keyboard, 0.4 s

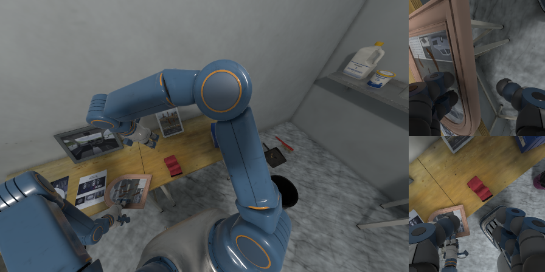R -243 431 352, 6 94 34, 96 4 -27, 45, tips 0 -34 116, 15 33 117, -15 33 117. L -438 825 180, 3 83 56, -4 56 -82, 52, tips 0 37 115, 15 -38 117, -16 -38 117. Camera 837, 0 76 65, 100 0 0

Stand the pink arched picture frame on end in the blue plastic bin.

L> d1 f6 w18 i16 x9 thumb 0 -2 1 index 0 5 1 middle 0 4 1
